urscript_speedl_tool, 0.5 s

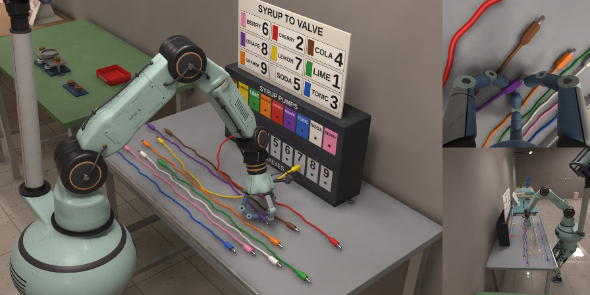R 126 1090 1367, 15 94 -29, -59 -15 -80, 29, tips 0 -23 133, 20 12 133, -19 11 132. Base. Camera 1101, 0 52 85, 100 0 0

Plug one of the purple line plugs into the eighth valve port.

speedl(in_tool([-0.002, -0.001, 0.008, 0.00, 0.00, 0.00]), a=5)
rq_move(202)
set_thumb([0.000, 0.000, 0.000])
set_index([0.000, 0.000, 0.000])
set_middle([0.000, 0.000, 0.000])
set_base([0.000, 0.000, 0.000])
